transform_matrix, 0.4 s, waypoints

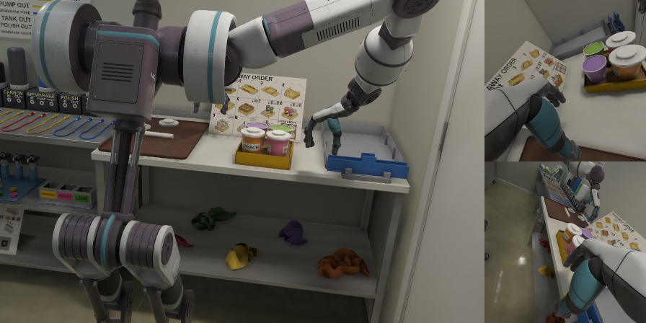R 446 -517 943, -1 0 -100, 58 81 0, 82, tips 21 7 153, 30 109 155, 6 109 155. L 770 -59 950, -4 6 -100, -50 86 7, 103, tips 21 4 153, 30 -119 154, 6 -120 155. Base. Camera -1121 -403 1452, 93 10 -35, 13 -99 6
right matrix: -0.815 0.580 -0.007 0.446 0.580 0.815 0.002 -0.517 0.007 -0.003 -1.000 0.943; gripper: 0.082; thumb: 0.021 0.007 0.153; index: 0.030 0.109 0.155; middle: 0.006 0.109 0.155
left matrix: -0.866 -0.499 -0.037 0.770 -0.501 0.863 0.063 -0.059 0.000 0.073 -0.997 0.950; gripper: 0.103; thumb: 0.021 0.004 0.153; index: 0.030 -0.119 0.154; middle: 0.006 -0.120 0.155
base: 0.000 0.000 0.000

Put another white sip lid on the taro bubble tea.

right matrix: -0.815 0.580 -0.008 0.446 0.580 0.815 0.001 -0.517 0.007 -0.004 -1.000 0.942; thumb: 0.021 0.006 0.153
left matrix: -0.903 -0.430 -0.009 0.864 -0.430 0.903 0.027 0.053 -0.004 0.028 -1.000 0.912; index: 0.030 -0.120 0.155
